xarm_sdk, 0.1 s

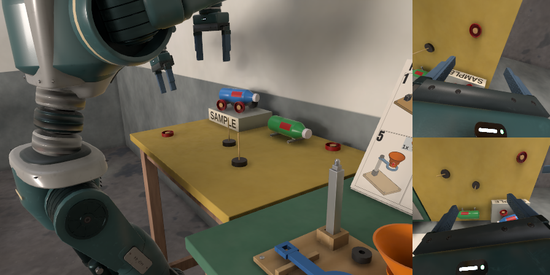R 416 -17 274, 0 0 -100, 0 100 0, 110. L 415 243 155, 5 -24 -97, 24 94 -22, 110. Base. Camera -246 -793 353, 59 74 -31, 77 -64 -6
right.set_servo_cartesian([416.0, -17.4, 274.1, -180.0, 0.0, 180.0])
right.set_gripper_position(850)
left.set_servo_cartesian([415.0, 242.6, 155.2, -167.3, 6.1, 166.9])
left.set_gripper_position(850)
base.move(0.0, 0.0, 0.0)

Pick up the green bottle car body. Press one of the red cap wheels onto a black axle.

right.set_servo_cartesian([415.8, -17.3, 274.2, -180.0, 0.0, 180.0])
left.set_servo_cartesian([421.3, 226.5, 161.4, -171.4, 6.8, 162.0])
base.move(-0.3, -0.2, 0.0)
